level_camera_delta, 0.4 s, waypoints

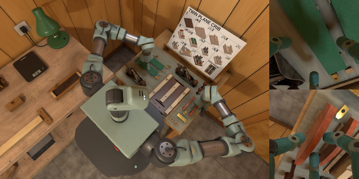R 410 1091 335, 0 100 -1, -71 0 71, 34, tips 0 -25 147, 22 12 147, -22 13 146. L 79 1094 660, 0 100 0, 69 0 72, 80, tips 0 48 147, 42 -24 147, -41 -24 147. Base. Camera 1153, 0 92 39, 100 0 0

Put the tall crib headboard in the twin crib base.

R500499500501498500478t500512500i489494500m510494500 L500500500500500500501t500500500i501500499m499499499 B500500500
